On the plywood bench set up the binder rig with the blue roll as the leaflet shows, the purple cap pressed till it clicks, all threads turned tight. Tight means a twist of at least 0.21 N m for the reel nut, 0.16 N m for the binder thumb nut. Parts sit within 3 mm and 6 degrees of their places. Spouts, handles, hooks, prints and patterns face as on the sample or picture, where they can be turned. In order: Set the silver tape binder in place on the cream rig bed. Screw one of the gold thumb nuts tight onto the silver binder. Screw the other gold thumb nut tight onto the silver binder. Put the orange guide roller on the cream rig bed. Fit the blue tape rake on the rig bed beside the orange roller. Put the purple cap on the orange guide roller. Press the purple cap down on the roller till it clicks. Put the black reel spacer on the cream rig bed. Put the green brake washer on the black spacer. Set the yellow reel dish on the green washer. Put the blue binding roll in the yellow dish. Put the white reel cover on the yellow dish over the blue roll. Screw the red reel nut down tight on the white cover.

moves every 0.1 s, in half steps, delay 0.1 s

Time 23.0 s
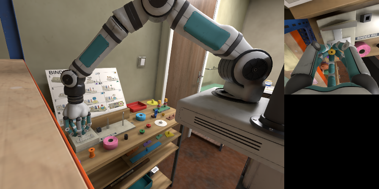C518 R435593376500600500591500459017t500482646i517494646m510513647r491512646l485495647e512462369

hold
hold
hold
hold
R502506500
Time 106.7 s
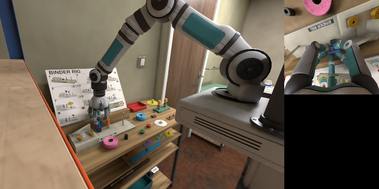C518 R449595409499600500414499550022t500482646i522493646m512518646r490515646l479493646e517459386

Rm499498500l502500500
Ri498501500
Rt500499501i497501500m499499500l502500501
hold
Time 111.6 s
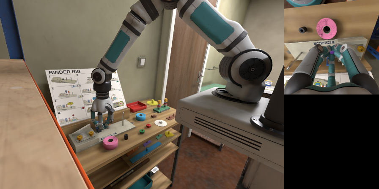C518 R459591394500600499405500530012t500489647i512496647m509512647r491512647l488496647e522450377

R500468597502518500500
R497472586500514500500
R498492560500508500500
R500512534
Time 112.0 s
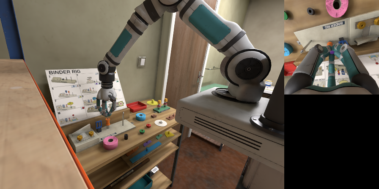C518 R458585414500600499409500542012t500489647i512496647m509512647r491512647l488496647e525449387

R502512512
R501502504502500500500
R504498501
hold
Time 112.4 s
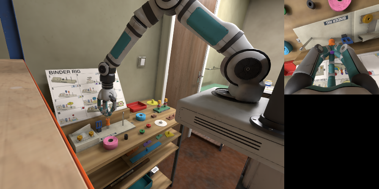C518 R458587417500600500409500542012t500489647i512496647m509512647r491512647l488496647e524452389

hold
hold
R502508498
R502518498r512484488l518507488
R502520500
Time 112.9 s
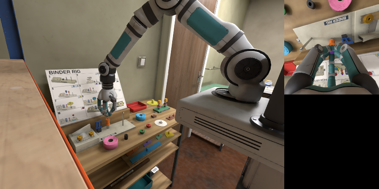C518 R458588417500600500409500542012t500489647i512496647m509512647r491512647l488496647e524452389

R502516500
R504508501
hold
hold
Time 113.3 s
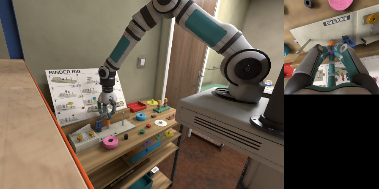C518 R458592417500600500409500542012t500489647i512496647m509512647r491512647l488496647e522454390

R502500500
Rt500510494i487505491m490488491r509488491l514506491
Rt500503498i495502497m496496497r503496497l505502497
Rt500499500i501500500m501500500r500501500l499500500
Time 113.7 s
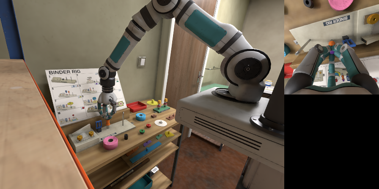C518 R458592417500600500409500542012t500489647i512496647m509512647r491513647l488497647e522454390

hold
Rt500499500i501500500m501500500r500500499
Rm500501500r499500500l500500499
Rt500497499i502499499m501502499r498502499l497499499
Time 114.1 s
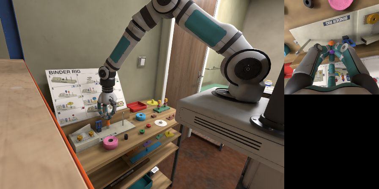C518 R458592417500600500409500542016t500487647i514496647m511514648r490514647l486496647e522454390

Rt500492499i506498499m503506499r496505500l493497499
Rl493497500
Rt500495500i504498500m502503500r498503500l496498500
Rm501500500r499500500
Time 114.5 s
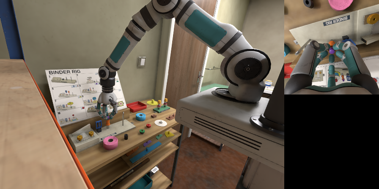C518 R458592417500600500409500542027t500479646i519494646m513518646r487518647l480494646e522454390

R502496498m499498500r501498500
R502490500
R502484502t500502500i499500500m499499500r501499500l501500500
R502480502t500505500i496501500m498497500r502497500l504501500
R502482500m497496500r503496500
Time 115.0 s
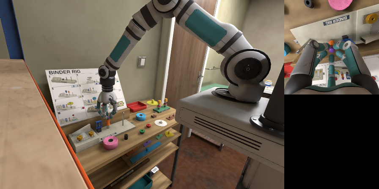C518 R458590417500600500409500542026t500479646i520493646m512517646r488517647l480493646e523454390

R502486500t500505500i496502500r503496500l504502500
R502492500t500505500i496502500m497496500r503496500l505502500
Rt500505500i496502500m497496500r503496500
Rt500505500i496501500m497496500r503495500l505502500
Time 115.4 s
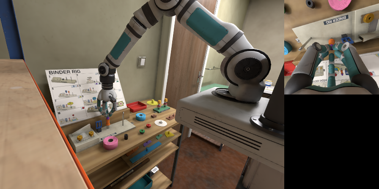C518 R458588417500600500409500542016t500485647i515495646m510513647r490513647l484495647e524452389

R502500498t500505500i495501500m497496500r504495500l505502500
R504504499t500505500i495501500m497495500r504495500l505502500
R504508501t500506500i495502500m496495500r505494501l506502500
R502512500t500506499i493502500m495493501r505493501l508502501
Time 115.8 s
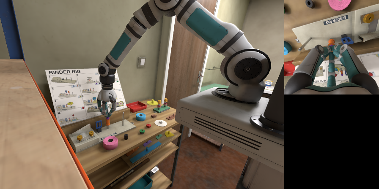C518 R458588417500600500409500542007t500490647i512496647m507510648r493509648l488497648e524452389

R502514500i491503501l509502500
R504514499t500507496i490503496m494492495r507491495l510503495
R504522499t500510494i489504491m492490490r509489491l512504490
R504526499i489504490
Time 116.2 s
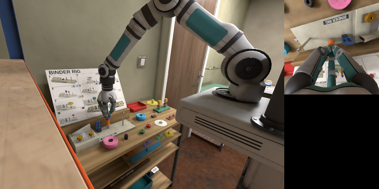C518 R457590417499600500409499542003t500490649i510496652m506508651r494507651l490496651e523453390

R506526499r508489492
R506526499
Ri489503493
hold
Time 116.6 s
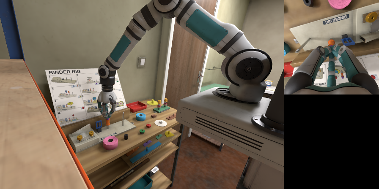C518 R457591417499600501409499542002t500492648i511497648m506508648r495507650l490497648e522454390

R504514497
R504504497t500506497i492503495m494493495r506492495l509503495
R504496499t500502499i497501499m498498499r502497499l503501499
R504488499t500499500i501500500m501500500r500500499l499500500
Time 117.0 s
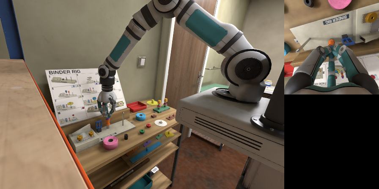C518 R457590417500600500409500542003t500491648i511497648m506508648r495508650l489497648e523454390

R504486499r500501499
R504490499t500497499i501499498m501501498r498502497l499499498
Rt500495499i503499498m501503498r497504497l497499498
Rt500492499i506498498m503506498r496506497l494498498
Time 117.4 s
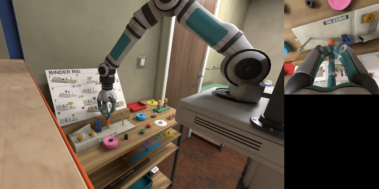C518 R457588417500600500409500542007t500489647i513496648m508509648r493509649l487496648e523453389

R504502501t500491499i508498499m504507499r495507499l493498499
R504508501i506498500m504506500
R502512500i503499500l497499500
R502514500t500502500i498500500m499499500r501498500l502501500
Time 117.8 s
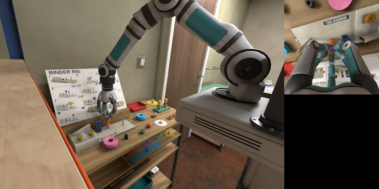C518 R458590417500600500409500542024t500480646i520494646m512516646r489516647l481494647e523453389

R502512500t500504500i496501500m497496500r503496500l505501500
R502508500t500504500i496501500
Rt500504500i496502500m497496500r503495500l505501500
Rt500504500i496502500m497496500r503495500l505502500
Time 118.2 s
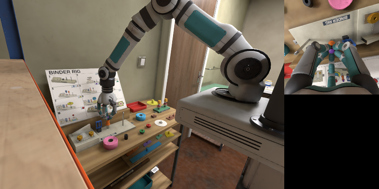C518 R457593417500600500409500542017t500483646i517494646m510513647r491513647l485495647e522455390

Rt500504500i496502500m497496500r504495500l505502500
R504498499t500499500i495501500m500500499r501500499l501500499
R504498499t500505497i493502496m495493495r506493494l508503495
R504496499t500510494i486504491m490487490r510486489l515505490
